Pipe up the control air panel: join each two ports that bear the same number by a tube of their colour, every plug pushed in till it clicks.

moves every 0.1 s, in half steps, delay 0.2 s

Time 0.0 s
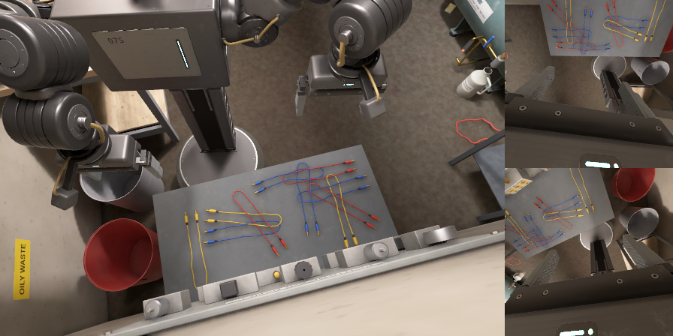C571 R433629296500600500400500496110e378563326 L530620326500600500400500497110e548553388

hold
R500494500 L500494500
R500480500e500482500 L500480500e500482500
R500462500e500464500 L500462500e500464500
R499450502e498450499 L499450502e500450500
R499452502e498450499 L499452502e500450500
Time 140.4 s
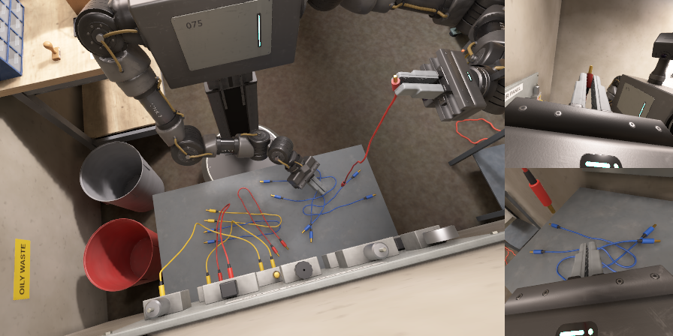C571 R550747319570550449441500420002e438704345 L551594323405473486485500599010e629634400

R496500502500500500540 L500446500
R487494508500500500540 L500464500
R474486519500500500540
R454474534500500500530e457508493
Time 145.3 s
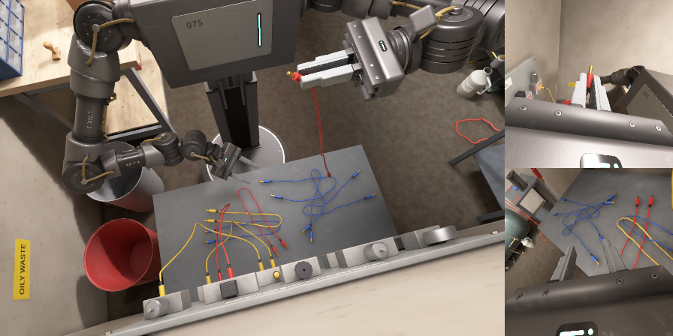C571 R487725327578558478458523412045e372677314 L509588321403510477477499597010e621615369

R385466468533490545500e492312435 L387516498507486474500e409392417
R384466470533490548500e502322453 L388516499506486476500
R384466470534488553500e512342467 L386520500508488477500
R385466471535488556500 L386522500510488478500
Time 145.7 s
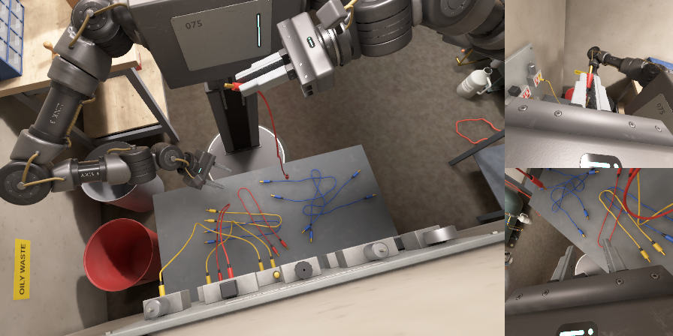C571 R467720322566575494458530415045e365643299 L489591320408526471470499595010e606597350

R399466472534492558500 L384526499509488479500
R415468476533494560500e551428476 L387528498509488479500
R437474483530496560500 L388528499509488479500
R458476487526498555500 L392522501509490482500
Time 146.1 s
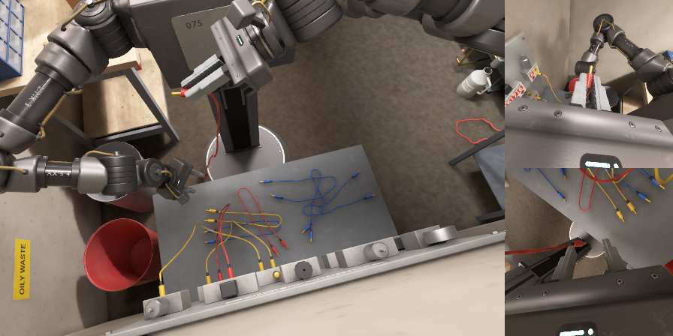C571 R444713317534592520452535419045e367618295 L465596320417543466462500592010e583579339

R478484493517500540500 L394516502509490482500
L402504501508490484500
L422486502506492487500e400452518
L444474502505496492500e435462522
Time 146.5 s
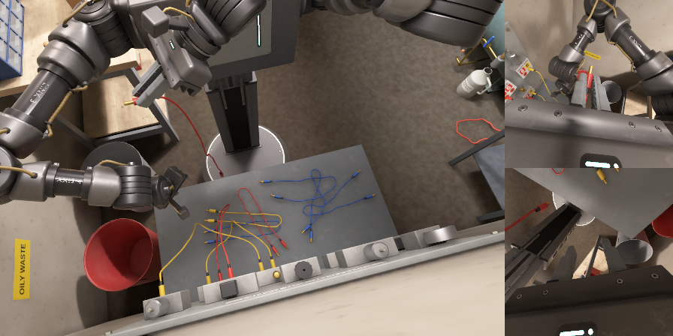C571 R434709314502593536442530425045e381610290 L444600320426556463455500590010e556566334

L472476503502498497500
R504498501501500503500
R512496500507504522500
R518494502513510542500
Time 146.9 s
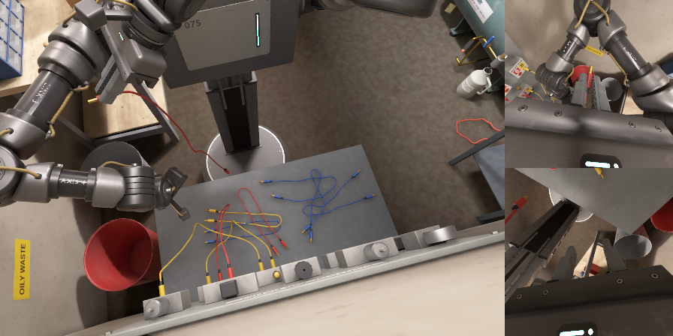C571 R433709314500593537441530425045e382610289 L431597320431562462452500588010e541559338

R531494508518516557500
R543494514518518560500
R558496521520520558500e674522501
R564498523520522554500e666524512
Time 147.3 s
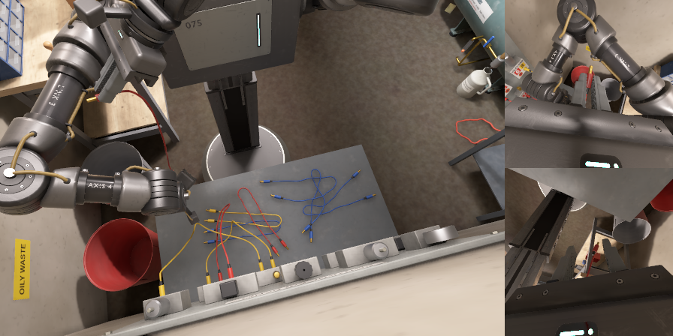C571 R436708315482588544431521430045e398610286 L432597320431562462452500588010e541559338

R566498524516518541500
R559498524511512526500
R535500516
R513502506502502504500 L497500501
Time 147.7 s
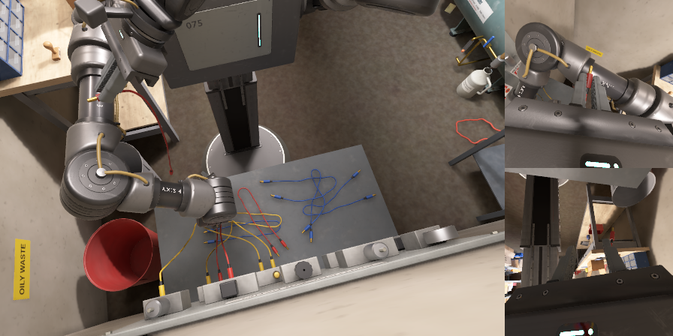C571 R448707318461571559418503442045e429614287 L432597320431562462452500588010e541558338

hold
R497500501
hold
hold
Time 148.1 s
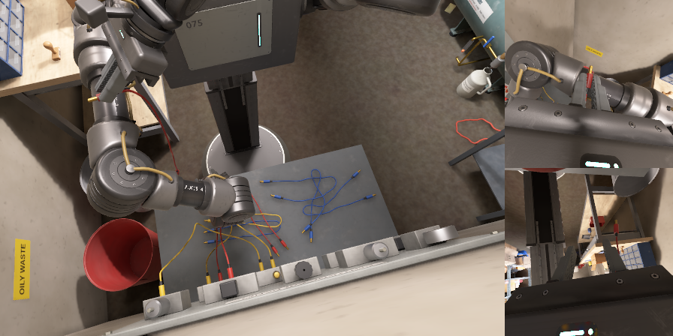C571 R453707320458567562417500444045e436617288 L432597320431562462452500588010e541559338

hold
hold
hold
hold
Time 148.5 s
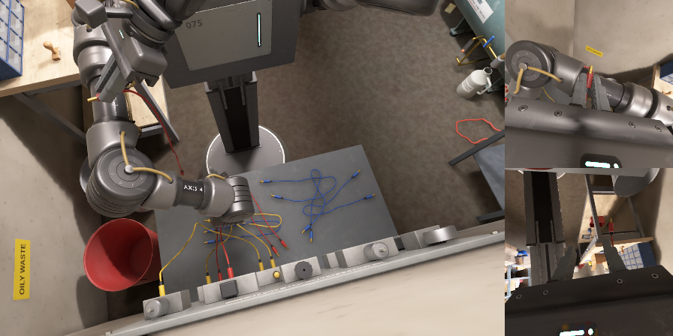C571 R453707320459567562417500444045e436617288 L432597320431562462452500588010e541559338

hold
hold
hold
hold
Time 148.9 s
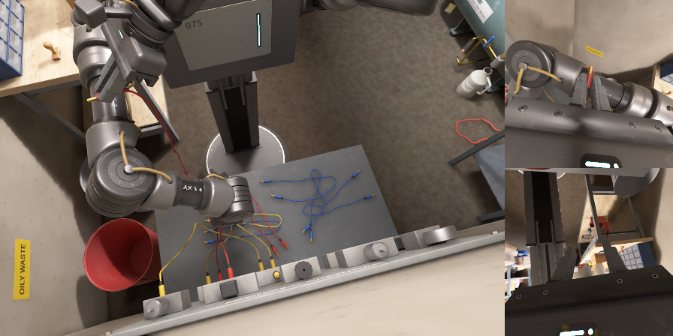C571 R453707320459567562417500444045e436617288 L432597320431562462452500588010e541559338

hold
hold
hold
hold
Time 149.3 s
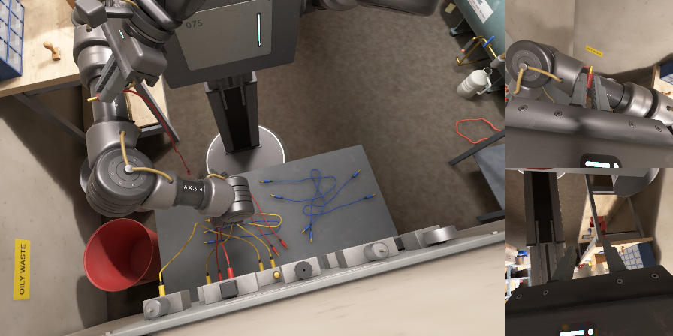C571 R453707320459567561417500444045e436617288 L432597320431562462452500588010e541559338

hold
hold
hold
hold
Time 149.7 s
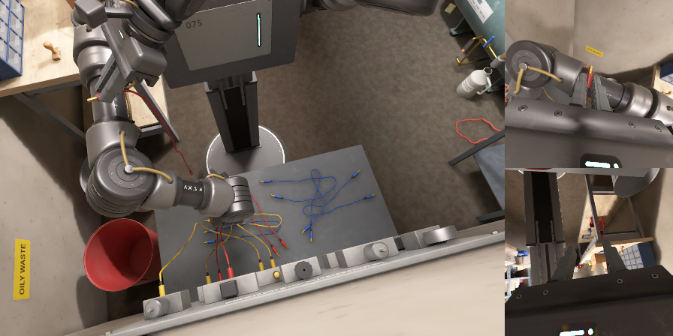C571 R453707320459567562417500444045e436617288 L432597320431562462452500588010e541559338

hold
hold
hold
hold
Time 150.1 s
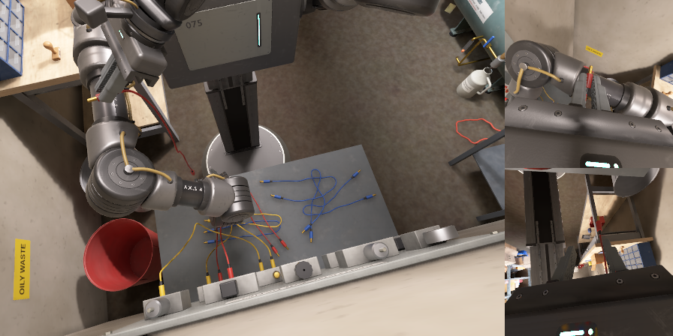C571 R453707320459567562417500444045e436617288 L432597320431562462452500588010e541559338

hold
hold
hold
hold
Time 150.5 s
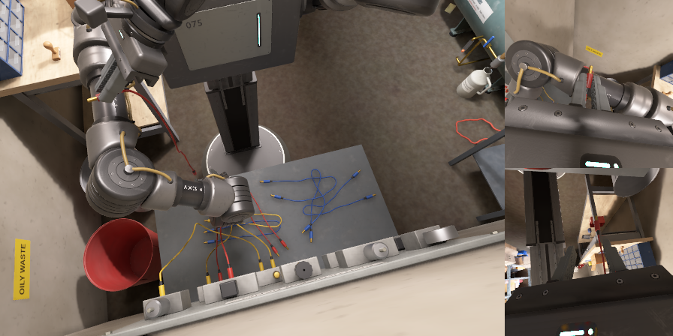C571 R453707320459567562417500444045e436617288 L432597320431562462452500588010e541559338

hold
hold
hold
hold
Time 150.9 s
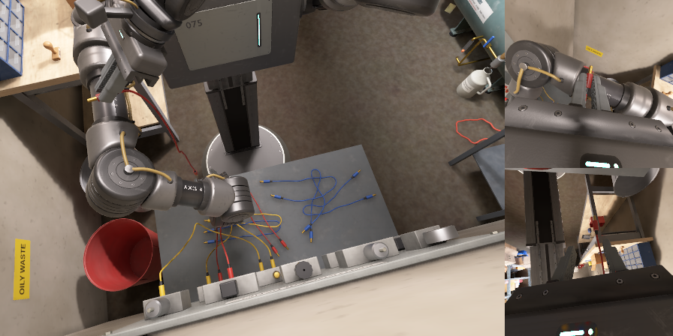C571 R453707320459567562417500444045e436617288 L432597320431562462452500588010e541559338

hold
hold
hold
hold
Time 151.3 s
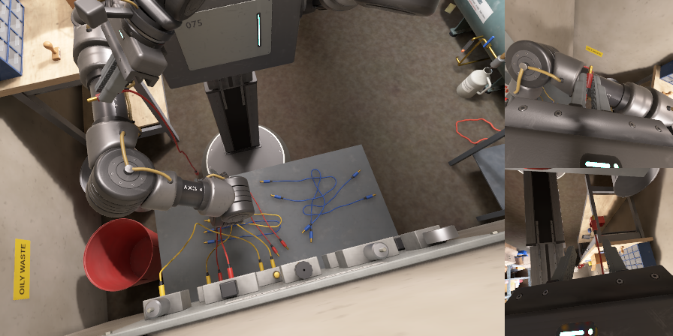C571 R453707320459567562417500444045e436617288 L432597320431562462452500588010e541559338

hold
hold
hold
hold
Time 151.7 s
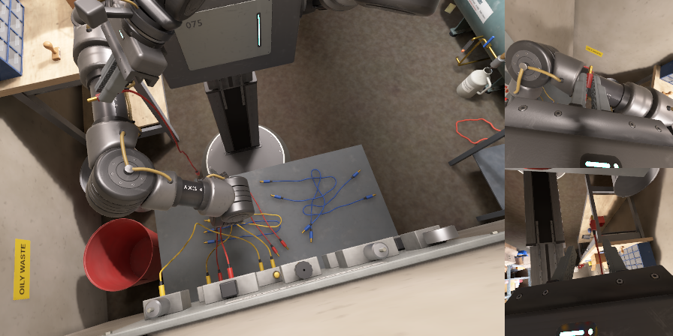C571 R453707320459567562417500444045e436617288 L432597320431562462452500588010e541559338

hold
hold
hold
hold
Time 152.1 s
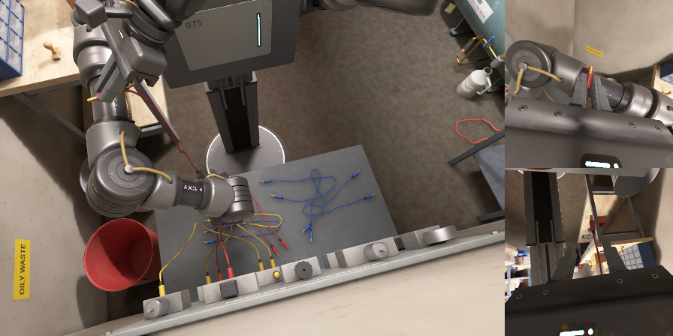C571 R453707320459567562417500444045e436617288 L432597320431562462452500588010e541559338

hold
R486526507
R472550518502500501500
R462566530
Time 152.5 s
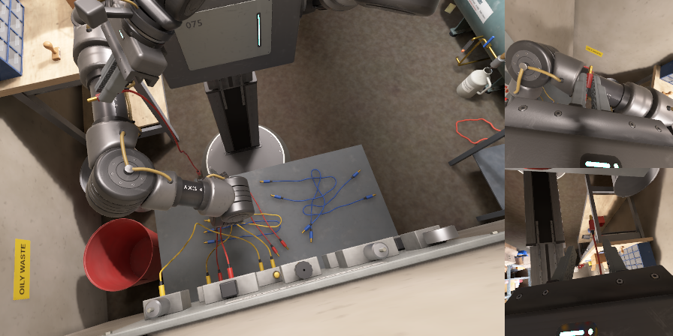C571 R453707320459567562417500444045e436617288 L432597320431562462452500588010e541559338

R462560533
R469548533
R480534527
R489518517
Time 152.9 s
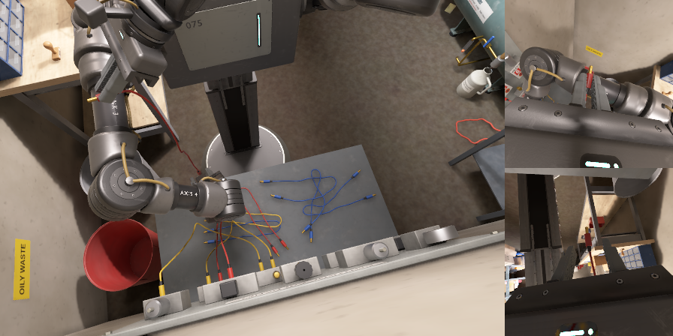C571 R446719326458566562417500444045e432626287 L432597320431562462452500588010e541559338

hold
hold
R501500498500500500460
R500500500500500500460
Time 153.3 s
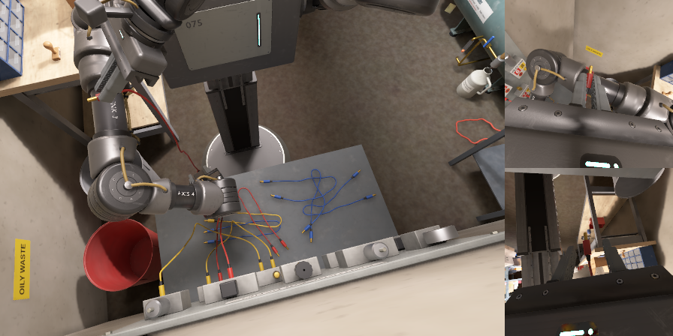C571 R444722329458566562417500444045e429630287 L432597320431562462452500588010e541559338

R500498500500500500460
R502498501500500500460
R502500501500500500472
hold
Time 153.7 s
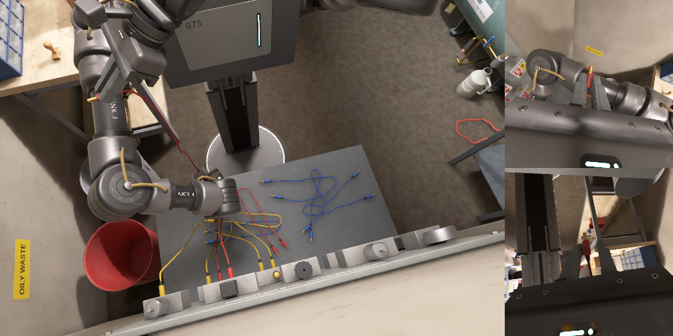C571 R444722328458566562417500444021e429630287 L432597320431562462452500588010e541559338

R497500498501502498500 L504500501
R482494484505504492500 L528504504504496498500
R464488467509508482500e433476485 L558508507508490498500
R452482450510510473500 L587516506511486498500
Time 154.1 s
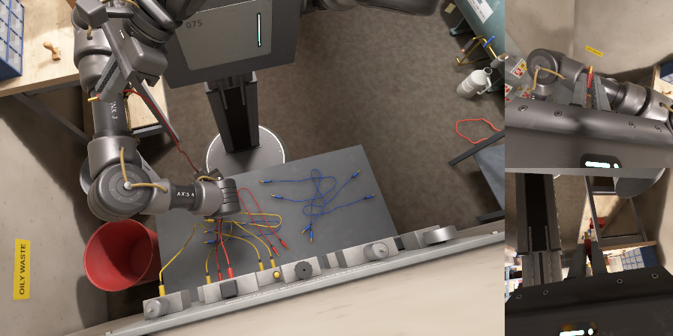C571 R444722328459566563417501445010e429630287 L433597320431562462452500588010e541559338

R445480441509514468500e382470488 L602524504512484496500
R452482438506516466500e373486497 L609534497510482495500
R459486438497518467500 L610542488510482495500
R475490443486518470500 L602552475508484495500
